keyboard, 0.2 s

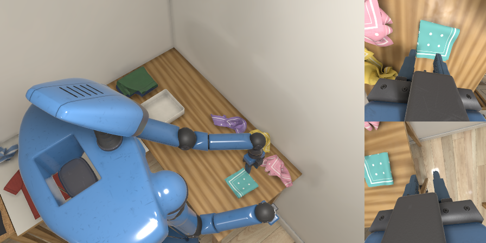R 327 1419 374, 29 93 24, 57 3 -82, 34. L 277 1442 603, 1 99 -15, -84 -7 -54, 40. Base. Camera 2378, -4 85 52, 100 5 0

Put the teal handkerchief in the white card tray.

R> f8 L> f8
